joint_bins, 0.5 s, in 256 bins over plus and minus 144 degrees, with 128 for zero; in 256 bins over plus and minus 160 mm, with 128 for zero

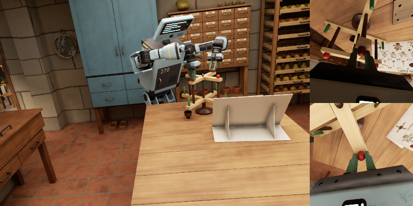R joints 131 26 -97 72 105 -94 134, 588 -166 1101, 2 2 -100, 100 4 2, 23. L joints 126 40 -90 98 -71 62 -14, 542 81 1104, 18 -54 -82, 95 31 1, 23. Torso joints 438. Base. Camera 1782 -1245 1567, -79 49 -36, 56 82 -11

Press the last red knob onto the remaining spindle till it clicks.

127 128 128 128 127 129 128 0 127 128 128 128 127 127 128 0 127 128 128 128
